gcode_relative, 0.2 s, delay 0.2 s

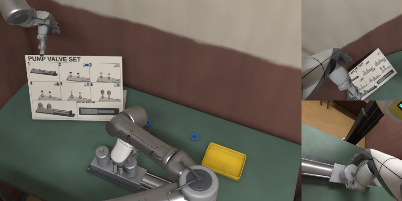R 459 -350 114, 23 -15 -96, -78 57 -28, 48, tips 13 19 134, 26 83 135, 7 83 135, -11 46 60. L 695 -44 480, 0 0 -100, -100 0 0, 104, tips 9 10 133, 25 -112 135, 6 -113 135, -11 -113 131. Camera -149 -529 1227, 64 10 -76, 15 -99 -1

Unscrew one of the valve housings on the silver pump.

T1 G91 G1 X0.0 Y-0.1 Z0.0 A-0.1 B-0.2 C24.5 S32.6
T2 G91 G1 X0.0 Y-0.1 Z0.0
